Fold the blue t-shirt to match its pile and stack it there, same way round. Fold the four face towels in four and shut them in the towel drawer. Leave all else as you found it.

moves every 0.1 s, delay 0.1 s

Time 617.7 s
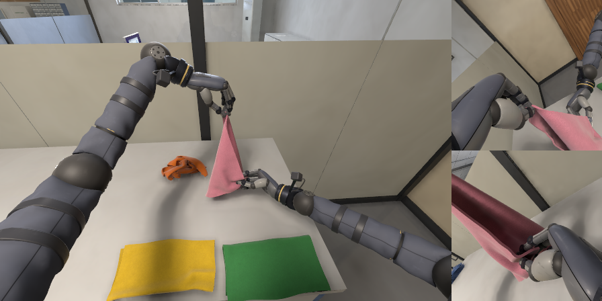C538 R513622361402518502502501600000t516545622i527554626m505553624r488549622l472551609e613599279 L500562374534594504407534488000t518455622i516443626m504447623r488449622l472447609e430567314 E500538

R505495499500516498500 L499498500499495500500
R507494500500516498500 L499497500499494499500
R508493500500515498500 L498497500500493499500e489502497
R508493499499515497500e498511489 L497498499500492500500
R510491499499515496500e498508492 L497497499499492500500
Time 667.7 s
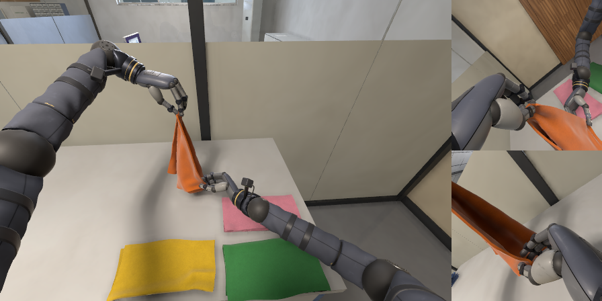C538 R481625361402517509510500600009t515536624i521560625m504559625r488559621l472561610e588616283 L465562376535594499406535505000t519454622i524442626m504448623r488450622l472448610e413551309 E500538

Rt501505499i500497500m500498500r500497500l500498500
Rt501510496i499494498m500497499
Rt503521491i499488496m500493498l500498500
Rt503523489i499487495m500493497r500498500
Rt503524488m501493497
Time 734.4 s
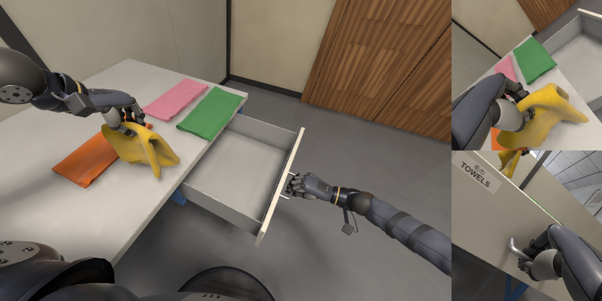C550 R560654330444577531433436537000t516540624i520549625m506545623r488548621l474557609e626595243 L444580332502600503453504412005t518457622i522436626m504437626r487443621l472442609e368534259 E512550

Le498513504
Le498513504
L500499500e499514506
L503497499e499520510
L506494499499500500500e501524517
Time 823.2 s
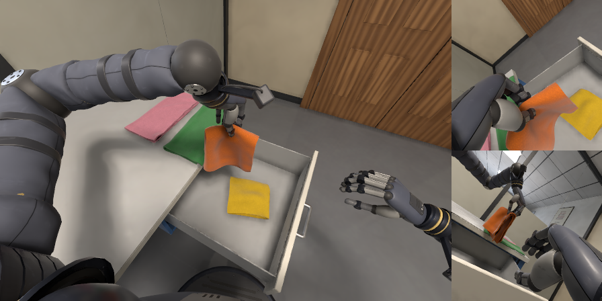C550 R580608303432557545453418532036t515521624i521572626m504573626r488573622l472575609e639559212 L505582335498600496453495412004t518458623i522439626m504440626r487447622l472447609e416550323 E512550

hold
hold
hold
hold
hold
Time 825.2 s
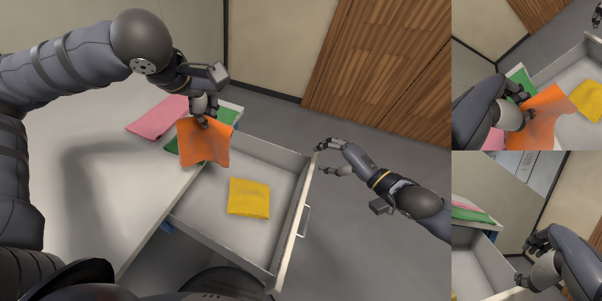C550 R573610335454573551484437576041t515519624i521575626m504575626r487576622l472578609e636578224 L488573333498600495453495412004t518458623i522439626m504440626r487447622l472447609e400546314 E512550

R481501514487509499500t500499500i500501500 L476498500
R480501513486508499500e487523527 L476499500
R480501512486507499500 L477499501
R480502511485506499500 L478499501
R481502511485505500500m500501500r500501500l500501500 L478499501
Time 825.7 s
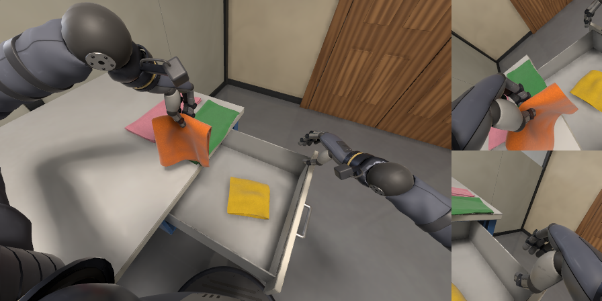C550 R563612343462584538497458591043t514518624i521576626m504576626r487576622l472578609e630590238 L475572333498600495453495412004t518458623i522439626m504440626r487447622l472447609e388548304 E512550

R481502510485503499500 L479499501
R480502508484502498500 L480500502
R479502504485502496500 L481500502
R479502501485501494500t501499501i500501500 L482500502
R480501498486501493500 L484500502
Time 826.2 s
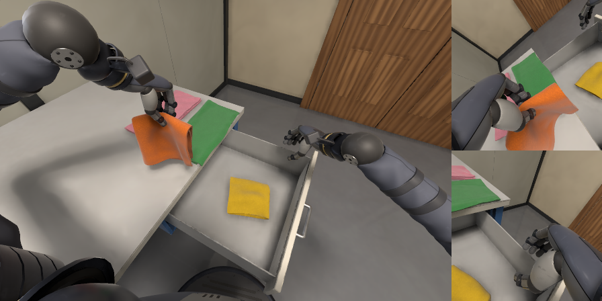C550 R552613346466593514502486599043t514518624i521576626m504577626r487577622l472579609e621593258 L464572334498600495453495412004t518458623i522439626m504440626r487447622l472447609e380549294 E512550

R483501495486501493500t500499500 L486500502
R486503492487501492500 L489499502
R488502490488500490500l500501500 L491499502
R489502489488499489500 L492500502
R489502489489499488500m500501500r500501500 L493500502
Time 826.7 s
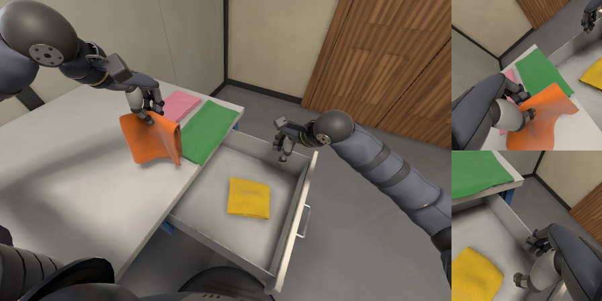C550 R544615342481598490503511599045t515517624i521577626m504577626r487577622l472579609e612591274 L457572335498600495453495412004t518459623i522439626m504440626r487447622l472447609e376550287 E512550

R489504490489498489500 L494500502
R490506492488499491500 L494500501
R490512499487501495500 L494500501
R490519507487504499500 L495500501
R489524511489505500500 L496500500
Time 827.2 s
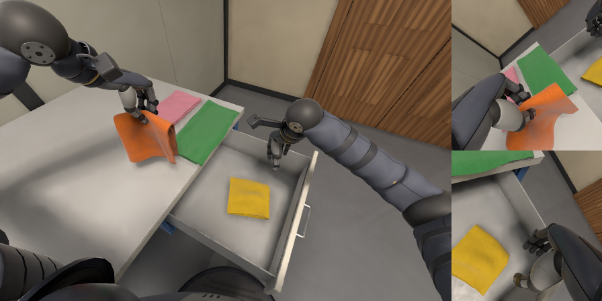C550 R539618337497594467506533594045t515517624i521577626m504577626r487578622l472579609e602588285 L453572336498600495453495412004t518459623i522439626m504440626r487447622l472447609e374550284 E512550

R488526512492506501500 L497499500
R488527511493506501500e482505507 L498499500
R490528511494505501500
R491529511494504501500 L499500499
R492530509493504501500 L498500499
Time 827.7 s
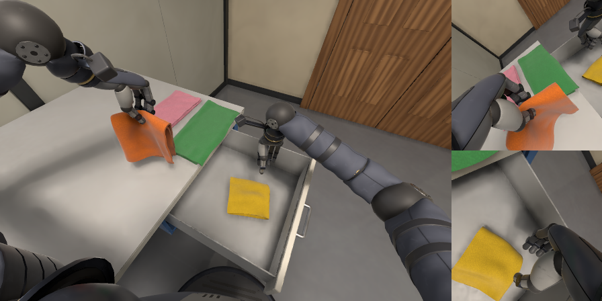C550 R532632343492587452514549586046t515517624i521577626m504578626r487578622l472579609e591591290 L452572336498600495453495412004t518459623i522439626m504440626r487447622l472447609e373550283 E512550

R493530508494503501500 L498500500
R494529508494502502500t500499500i500501500
R495526507495502502500
R496522505497501501500 L499499500
R498516503498501500500
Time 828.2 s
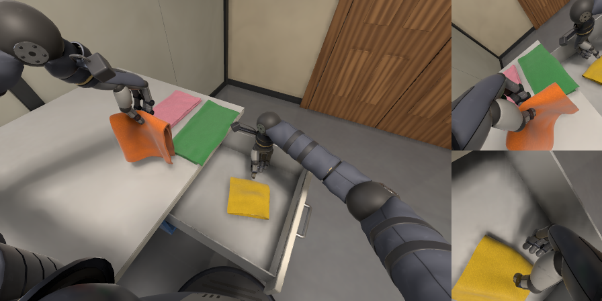C550 R528648347487580442517560578046t515516624i521578626m504578626r487578622l472579609e580595292 L451572336498600495453495412004t518459623i522439626m504440626r487447622l472447609e373550282 E512550

R499511502498501500500
hold
R500502500
hold
hold
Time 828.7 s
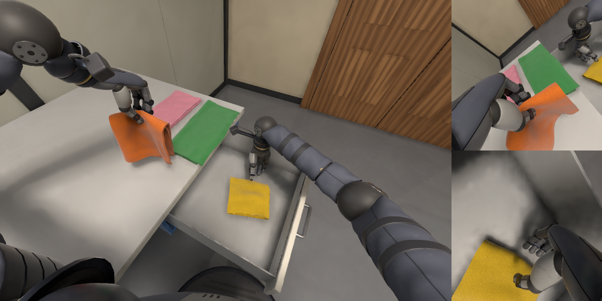C550 R527654348486578439518562576047t515516624i521578626m504578626r487578622l472579609e576596292 L451572336498600495453495412004t518459623i522439626m504440626r487447622l472447609e373550282 E512550

hold
hold
hold
hold
hold
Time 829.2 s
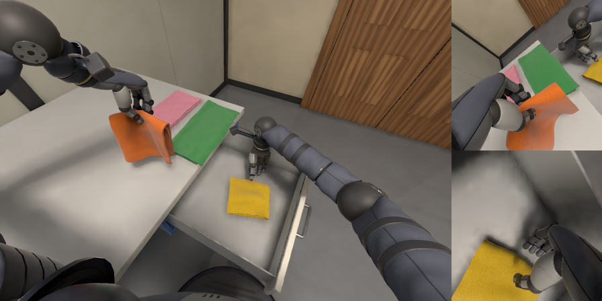C550 R527654348486578439518562576047t515516624i521578626m504578626r487578622l472579609e576596292 L451572336498600495453495412004t518459623i522439626m504440626r487447622l472447609e373550282 E512550

hold
hold
hold
hold
hold
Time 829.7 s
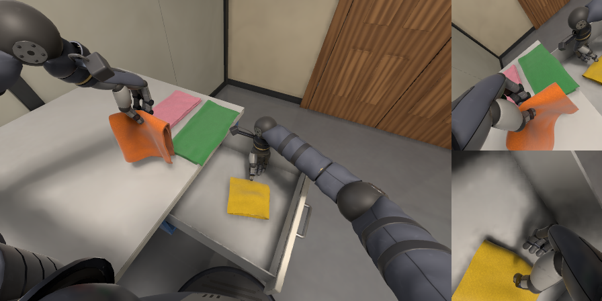C550 R527654348486578439518562576047t515516624i521578626m504578626r487578622l472579609e576596292 L451572336498600495453495412004t518459623i522439626m504440626r487447622l472447609e373550282 E512550

R500502499503500500500t500501500i500499500m500499500r500499500
R500505498505500499500r500498500l501499500
R500506498505500499500t501506499i500497499m500498499
R499506497505500499500t500503500i500497500m500498500r500498500l500498500
R499506497506500498500t500504500i500497500m500498500
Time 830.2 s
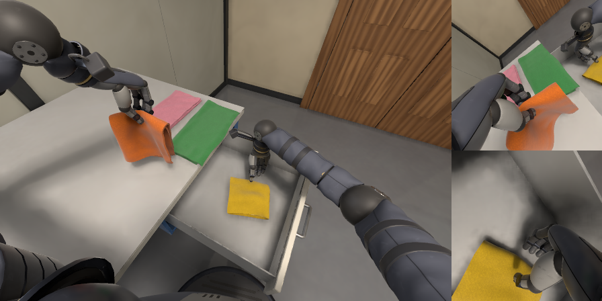C550 R527655348487582444518558580044t515518624i521576625m504576625r487576622l473579609e578597290 L451572336498600495453495412004t518459623i522439626m504440626r487447622l472447609e373550282 E512550

R499506498506500498500t500500501m500498500r500498500l500498500
R499506498506500499500t500504500i500498500
R499507498506500499500t500500499i500499500r500498500l500498500
R500506497505500499500t500500499m500499500
R500505498505500499500t500501500i500498500m500497500r500497500l500497500
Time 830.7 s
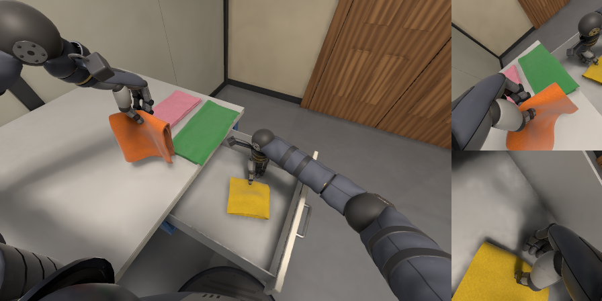C550 R527659347490588454520548586036t515522624i521573625m504574625r487574622l472576609e581600287 L451572336498600495453495412004t518459623i522439626m504440626r487447622l472447609e373550282 E512550

R499504498501500500500t500505500i500498500m500499500r500495500l500494500
R499504497496500501500t501513498i500495499m500498499
R499504497494500501500t502522495i500490498m500495499r500496500l500496500
R500504497493499501500t502521494i500490498m500495499r500497500l500497500
R500503497493500501500t501518493i500490497m500495499r500496500l500496500e497496505
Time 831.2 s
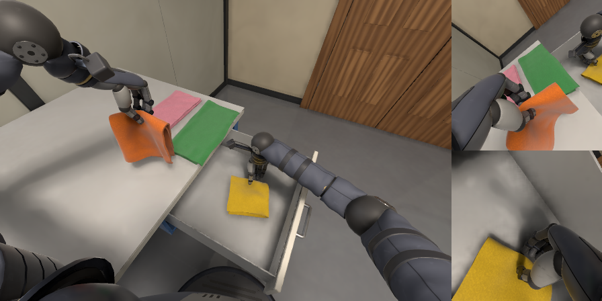C550 R527660346489588454520548586018t516534622i521565624m504568623r488568622l472570609e581601287 L451572336498600495453495412004t518459623i522439626m504440626r487447622l472447609e373550282 E512550

R500502497494500502500t500508497i500494499m500496500r500495500l500495500
R500503497494500502500t500508498i499493499
R499504496493500502500t500511496i499491498m500495499r500497500
R499504496491500502500m500494499r500497500l500497500
R500505496489500502500t500511496r500497500
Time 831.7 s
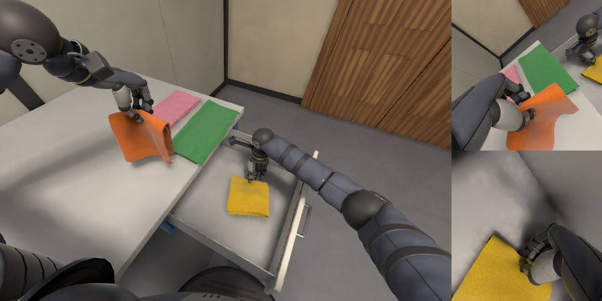C550 R526660345487583445518556581005t517542621i520560624m504564624r488562622l472564609e579599289 L450572336498600495453495412004t518459623i522439626m504440626r487447622l472447609e373550282 E512550

R500505497489500502500t500510497i500493498l500497500
R500505496489500503500t499511496i500493498r500498500
R500504497489500503500i500492498m500501501r500498500l501498500
R499504497490500502500t499512495i500491497m500500501r500498500l501498500
R499503496493500501500t500514495i500490497r500498500
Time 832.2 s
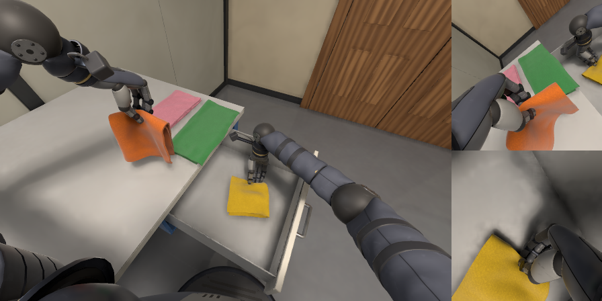C550 R526660344484571431516570569001t518542621i520559624m504556622r488558622l472560609e573597292 L451572336498600495453495412004t518459623i522439626m504440626r487447622l472447609e373550282 E512550

Rt500518492i500488496m500500501l500498500
R500502497t501522489i500485494m500499500r500498500
R500502497499500501500t501523489i499484494m500498500r500498500l500498500
R500502497
R500501497t501524488i499484494m500497499
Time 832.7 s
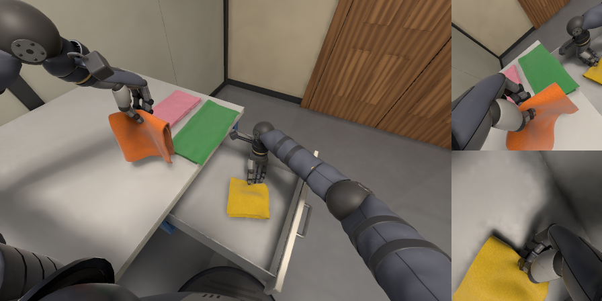C550 R526660343484567428515574566000t518542622i521559625m504555622r488556622l473558609e571596293 L451572336498600495453495412004t518459623i522439626m504440626r487447622l472447609e373550282 E512550

Rt501524488i500482494m501496499r500498500l500499500
R500500499l500499500
Rt501525488i499482493l500498500
Rt501526487i498482493m500495498r500499500
Rr500499500
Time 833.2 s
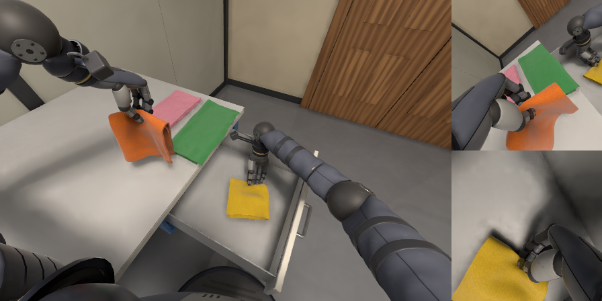C550 R526660343484567428515574565000t519542623i521558625m505555623r488553622l472555609e571596293 L450572336498600495453495412004t518459623i522439626m504440626r487447622l472447609e373550282 E512550

R500499499l500499500
Rt501527486r500499500
hold
R500500500i501481492
Rm500494498
hold
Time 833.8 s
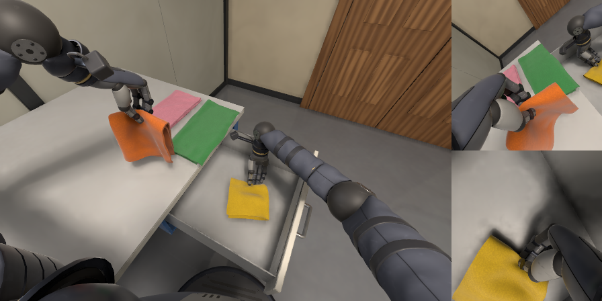C550 R526660342484567427515574565000t518542623i520558626m504555623r487552622l472554609e571597293 L451572336498600495453495412004t518459623i522439626m504440626r487447622l472447609e373550282 E512550

Rr500499500l500499500
hold
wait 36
R500500500501500500500t499524489i496483493m501495498r500501500l500501500
R500499500503500499500t497511496i497492497m501500500r500505500l500505500
R500499500504500499500t496496500i498500499m500505501r500507500l500507500
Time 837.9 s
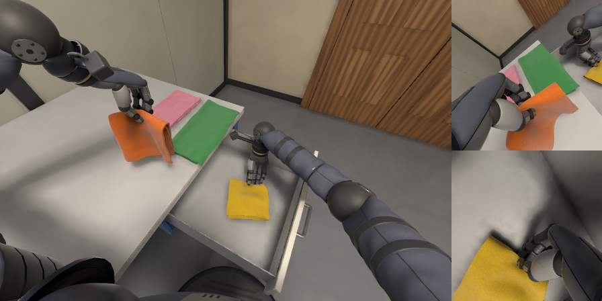C550 R526659343484568428515574566000t519542623i522558626m504554624r487552622l472554609e571597293 L451572336498600495453495412004t518459623i522439626m504440626r487447622l472447609e373550282 E512550

R500499499504500499500t496492501i499502499m500505501r500508500l500506500
R500500499503500499500t496487502i499506500m500508501r500508500l500507500
R500500500503500499500i500505500m500505500r500505500l500506500
R501500500503500499500t499492500i500506500m500510500r500507500l500508500
R501500499503500500500t500498500i500502500m499508501r500503500l500504500
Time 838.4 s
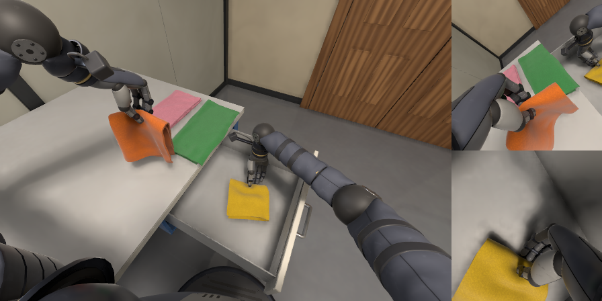C550 R526659343485573433517568571017t515530625i521563625m504561624r487563622l472565609e574598291 L451572336498600495453495412004t518459623i522439626m504440626r487447622l472447609e373550282 E512550

R500500500503500500500t500495500i500506501m499513502r500506500l500506500
R500500500504500499500t500497500i500504500m499513502
R501501500504500499500t500494500i500506500m500517502r500507500l500507500
R501501500503500499500t500497500i500502500m500513502r500502500l500502500
R501502499504500499500t500494500i500505500m500517501r500505500l500505500
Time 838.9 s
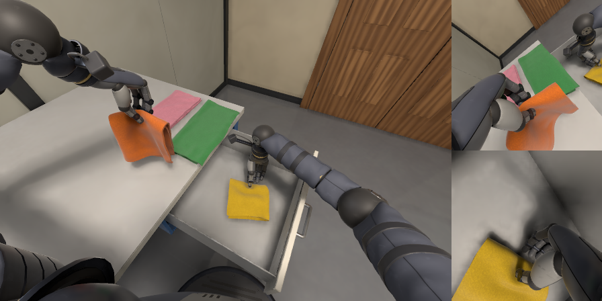C550 R526659343486578439517563576032t515524624i521571625m504570624r487572622l472574609e577599290 L451572336498600495453495412004t518459623i522439626m504440626r487447622l472447609e373550282 E512550

R500503497506500499500t500496500i500503500r500503500l500503500
R500503496507500499500t501494500i500506500m500517500r500506500l500506500
R500503495506500499500r500503500l500503500
R500503496506500498500t500495500i500508500m500517501r500505500l500505500
R500503496506500498500i500508500
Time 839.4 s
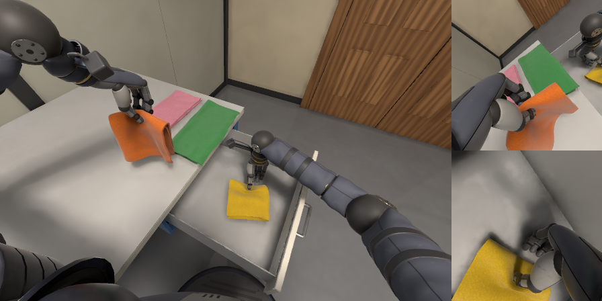C550 R526658342488585449519552583046t515517624i521575625m504580624r487577622l472579609e582601287 L451572336498600495453495412004t518459623i522439626m504440626r487447622l472447609e373550282 E512550

R500503495506500499500t500495500i500511500m500516502r500505500l501504500
R500504495507500499500t500497500m500513502r500503500
R500505497508500498500i500508500m500511502
R500506498508500498500i500503500m500503502r500499500e507502495
R501507498508500498500i500499500m500497501l500499500
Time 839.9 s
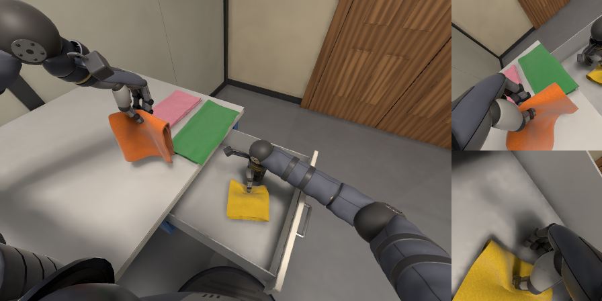C550 R525658341492592463520538590057t515512624i521583625m504586625r487582622l473584609e586603284 L451572336498600495453495412004t518459623i522439626m504440626r487447622l472447609e373550282 E512550

R501507498508500498500t500501500i500497500m500496500r500498500l500498500
R501507497508500498500i500499500m500501500r500496500l500496500
R500507497507500498500t500508499i500497500m500499500
R500506497t501518498i500493500m500497500l500498500
R500505496498500500500t501521497i500491500m500496500r500498500l500498500
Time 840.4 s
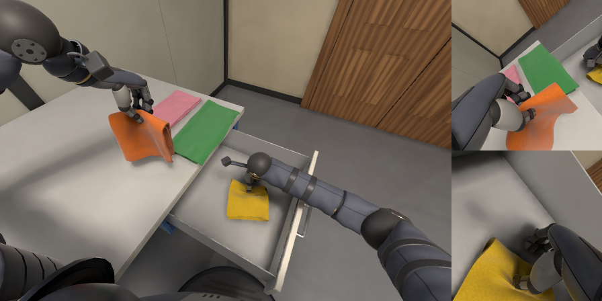C550 R525660340495597478521522595050t515516624i521579625m504582625r487578622l473580609e589604281 L451572336498600495453495412004t518459623i522439626m504440626r487447622l472447609e373550282 E512550

R501505496496500501500t502526494i500486498m500492499r500496500l500496500
R500504497496500501500t501518495i500488498m500492499r500494500l500494500
R500503497496500500500t500505499i500495499m500494500r500493500l500493500
R500502497496500500500t499493503i500501501m500497501r500493500l500493500
R500502498496500501500r500494500l500494500
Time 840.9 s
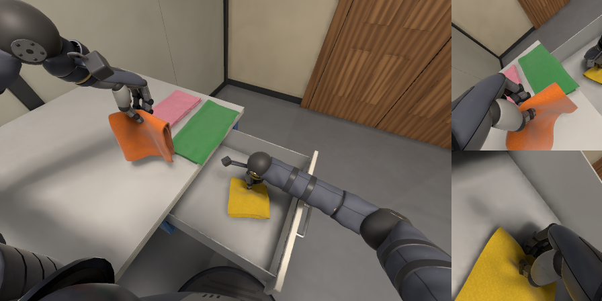C550 R525661339494596473521528594014t517540620i521565624m504572624r487571622l473572609e589605281 L450572336498600495453495412004t518459623i522439626m504440626r488447622l472447609e373550282 E512550

R499502497496500501500i500501501m500499501
R499503497496500501500t499501500i500497499m500498500r500497500l500498500
R500503497496500501500t500505499i500496499m500498500l500498500
R500502497494500501500t501510498i500494499m500497500
R500502498491500502500t501512496i500493499m500496500r500498500
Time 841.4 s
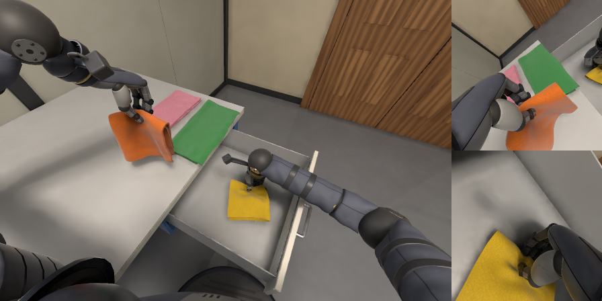C550 R525661337492594466521535591014t516536622i521563624m504568624r487565622l473567609e588604281 L451572336498600495453495412004t518459623i522439626m504440626r487447622l472447609e373550282 E512550

R500502499490500502500t501516494i500491498m500495499l500498500
R500502499490500502500t501516493i499491497m500495499r500497500l500497500
R500501499490500502500t501514494m500496499r500497499
R500501498490500502500t501516493i499490497m500495499r500497500l500498500
R500502498490500503500t502518492i500488496l500498500
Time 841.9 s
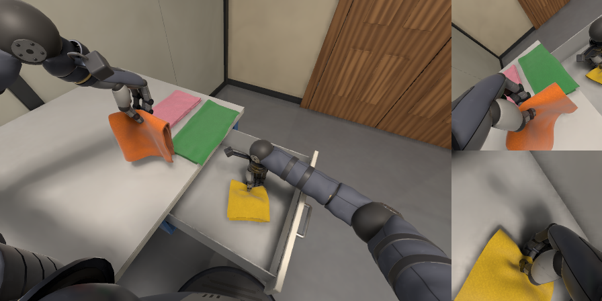C550 R525660336489586450519551584004t516542621i520560624m504562623r487562622l473564609e585603284 L451572336498600495453495412004t518459623i522439626m504440626r487447622l472447609e373550282 E512550

R500502498490500503500t502519491m500496499r500498500l500498500
R500501498493500501500t502520490i500486495m500496499r500498500l500498500
Rr500498500l500498500
R499501498t502521490r500498500
Ri499486495m500496499l500499500
